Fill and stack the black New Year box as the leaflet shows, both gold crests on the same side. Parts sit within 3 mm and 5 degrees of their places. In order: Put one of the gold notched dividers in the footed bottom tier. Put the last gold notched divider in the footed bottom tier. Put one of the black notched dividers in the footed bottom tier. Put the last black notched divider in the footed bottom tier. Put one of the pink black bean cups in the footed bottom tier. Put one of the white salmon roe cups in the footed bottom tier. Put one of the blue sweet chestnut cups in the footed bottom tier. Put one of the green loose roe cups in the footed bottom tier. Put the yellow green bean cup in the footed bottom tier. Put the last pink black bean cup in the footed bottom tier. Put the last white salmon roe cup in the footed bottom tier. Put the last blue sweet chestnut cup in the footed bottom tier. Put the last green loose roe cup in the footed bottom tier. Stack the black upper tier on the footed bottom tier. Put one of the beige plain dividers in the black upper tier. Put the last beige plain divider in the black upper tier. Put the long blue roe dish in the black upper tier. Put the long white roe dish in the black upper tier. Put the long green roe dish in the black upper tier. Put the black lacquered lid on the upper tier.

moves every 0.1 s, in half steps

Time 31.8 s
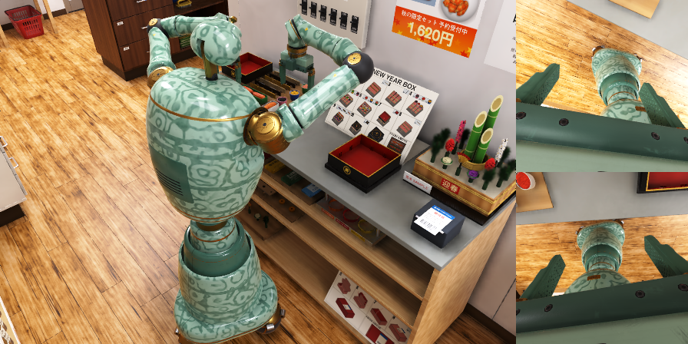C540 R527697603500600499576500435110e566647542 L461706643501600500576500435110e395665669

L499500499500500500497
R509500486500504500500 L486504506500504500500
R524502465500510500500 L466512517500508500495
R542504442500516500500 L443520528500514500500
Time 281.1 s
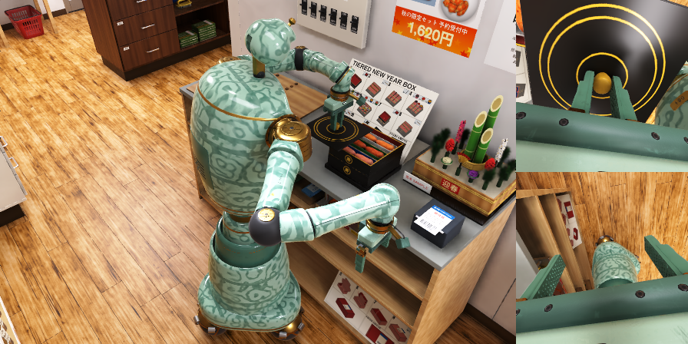C540 R569741444500600500429500430110e498690429 L567733590499600500424499435023e535692653

L589516474
L592518474
L587514477499500496500
L575512480
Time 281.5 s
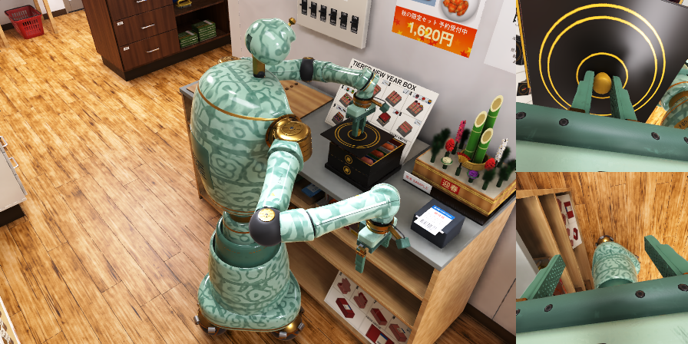C540 R569741444500600500429500430110e498690429 L584736586498600500424499435023e540697639

L548514486
L521516493
L507514499
L503514500
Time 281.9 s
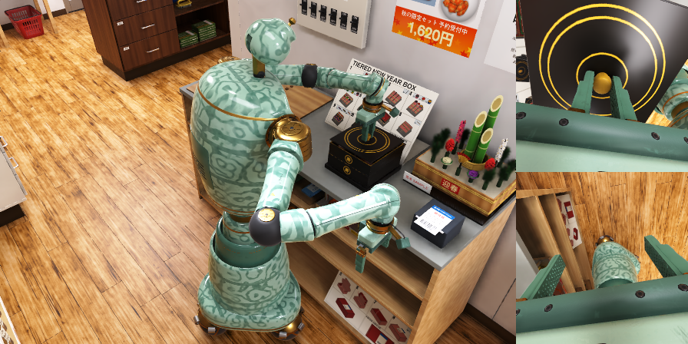C540 R569741444500600500429500430110e498690429 L593741583500600500424500435023e542700633

L500514500
L499512499
L499506499
hold
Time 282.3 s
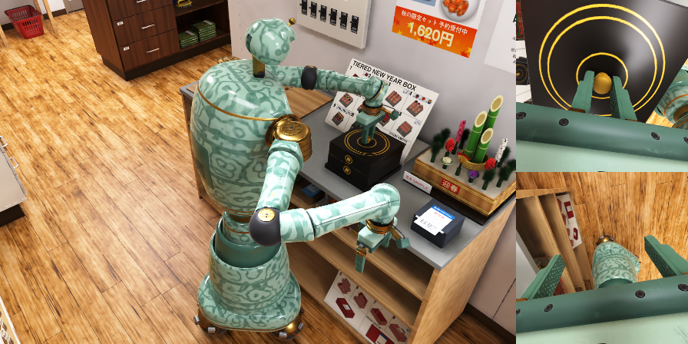C540 R569741444500600500429500430110e498690429 L593743583500600500424500435023e541702632

hold
L500502500500500500519
hold
hold
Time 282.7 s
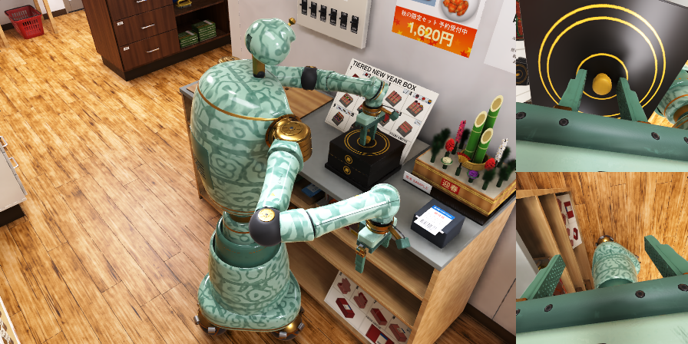C540 R569741444500600500429500430110e498690429 L593744583500600500424500435042e541702632

hold
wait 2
L499478501500500500506
L499454501500500500516e506474503
L496432504e506458506
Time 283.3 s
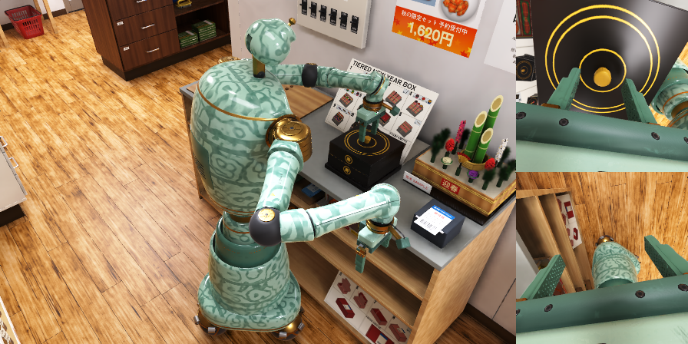C540 R569741444500600500429500430110e498690429 L593737583500600500424500435058e542699633

L489420511500500500508
L471426531
L454448550501500501506
L444462563
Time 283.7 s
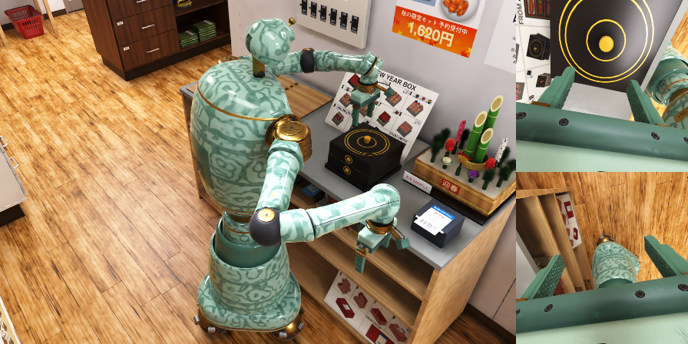C540 R569741444500600500429500430110e498690429 L586723591501600500424501435072e540688641

L438470569500500503505e462478584
L438474569e460484576
L441476563500500503503
L453480552
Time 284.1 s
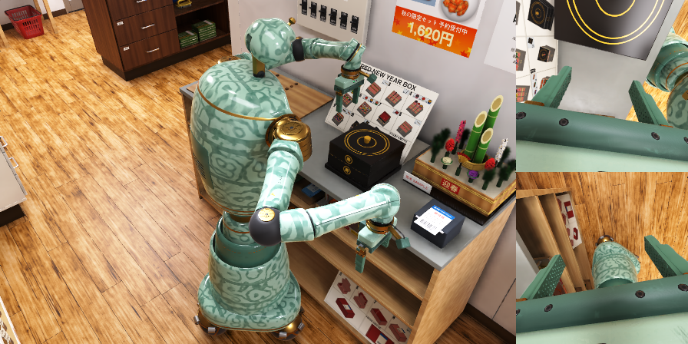C540 R569741444500600500429500430110e498690429 L574717605501600500424501435080e532684658

L464486538
L480492520
L493498507
hold
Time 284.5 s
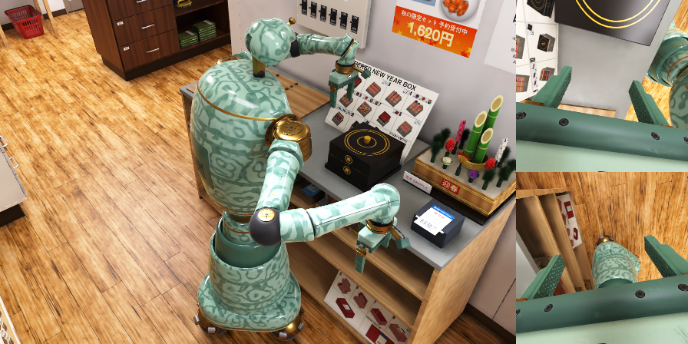C540 R569741444500600500429500430110e498690429 L570716609500600500424500435080e528682664

hold
hold
hold
hold
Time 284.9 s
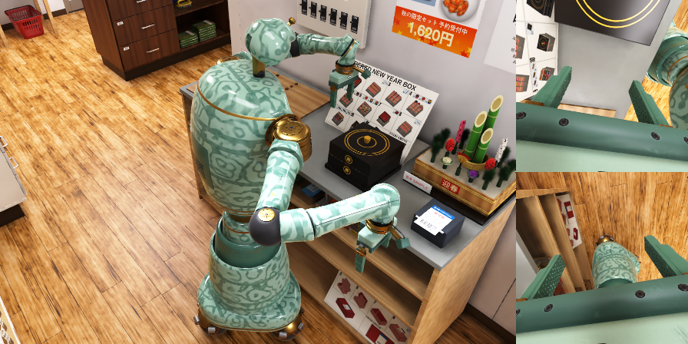C540 R569741444500600500429500430110e498690429 L570716609500600500424500435080e528682664

hold
hold
hold
hold
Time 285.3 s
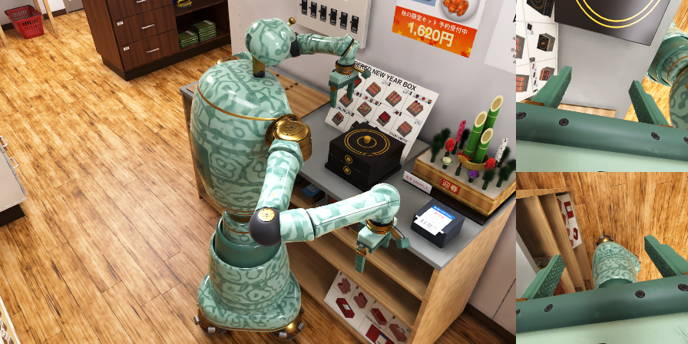C540 R569741444500600500429500430110e498690429 L570716609500600500424500435080e528681664

done
